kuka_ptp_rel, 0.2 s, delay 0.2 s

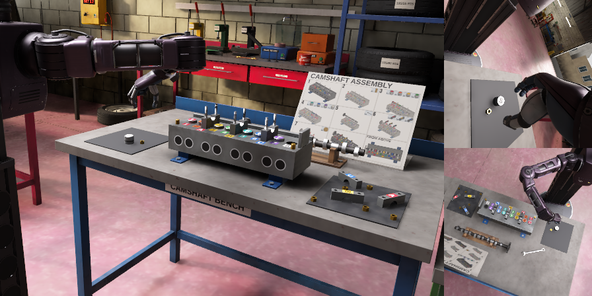R joints 98 60 -102 101 130 -67 -97, 442 -169 146, 24 15 -96, -53 85 0, 50, tips 13 8 104, 20 71 105, 5 71 105, -8 34 55, -18 33 50. Torso joints 642. Base. Camera -723 -892 445, 89 34 -31, 37 -93 5

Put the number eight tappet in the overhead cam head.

PTP_REL {A1 -2.89, A2 -4.55, A3 -2.16, A4 -3.52, A5 -0.05, A6 0.34, A7 -7.33}
GRIP(50.1)
SET_torso({t1 -0.9})
